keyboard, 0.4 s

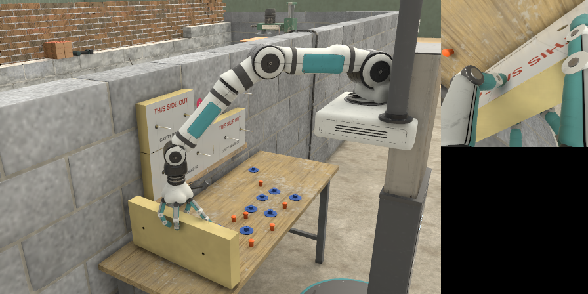R -159 707 1165, 0 100 0, -57 0 -82, 50, tips 0 -31 145, 105 -36 135, 17 30 146, -18 29 146, -108 -37 132. Base. Camera 882, -1 35 94, 100 2 0

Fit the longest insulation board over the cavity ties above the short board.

> d32 r59 s4 e4 l1 x18 index -2 1 1 middle 5 -2 2 ring -4 -2 2 little 5 2 3
